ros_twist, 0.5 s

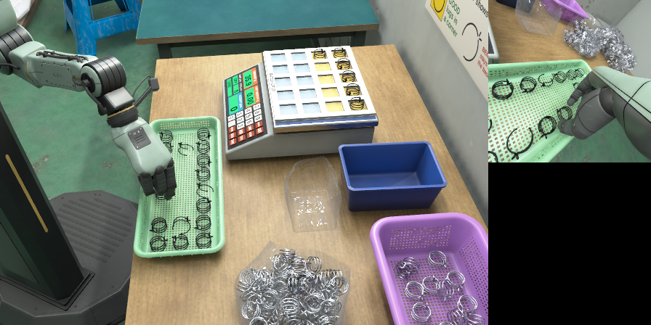R -22 -458 31, 0 0 -100, -47 -88 0, 20, tips 19 29 149, 20 84 150, 8 52 89, -13 48 79. Base. Camera -580 -956 822, 62 33 -71, 43 -90 -4

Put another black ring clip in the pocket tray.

twist: {linear: {x: 0.000, y: -0.001, z: -0.017}, angular: {x: 0.00, y: 0.00, z: 0.00}}
gripper: {position: 0.000}
thumb: {thumb_x: 0.000, thumb_y: 0.010, thumb_z: 0.000}
index: {index_x: 0.003, index_y: -0.016, index_z: 0.000}
middle: {middle_x: 0.000, middle_y: 0.000, middle_z: 0.000}
ring: {ring_x: 0.000, ring_y: 0.000, ring_z: 0.000}
cmd_vel: {linear: {x: 0.000, y: 0.000}, angular: {z: 0.000}}
